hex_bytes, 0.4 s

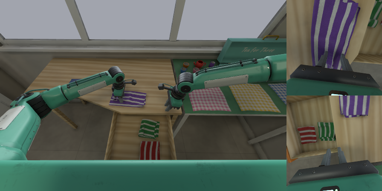R 137 563 352, -23 97 1, 0 -1 100, 23. L -143 622 461, 0 100 0, -9 0 -100, 43. Base. Head 0 52. Camera 1394, 0 79 61, 100 0 0

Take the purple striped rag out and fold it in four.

800800800800800800C987F68028778008008009C5800800800800800
